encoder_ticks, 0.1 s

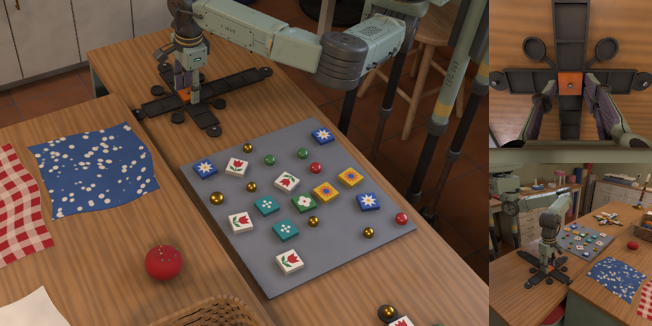R joints -19 108 89 103 73 87 -68, 636 -277 29, 0 -1 -100, -27 -96 1, 48. Torso joints 553. Camera 1446 625 1054, -52 -45 -73, -70 72 5
1832,3273,3059,3218,2873,3035,1273,48,553

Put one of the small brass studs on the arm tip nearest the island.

1813,3285,3036,3215,2857,3055,1316,30,553
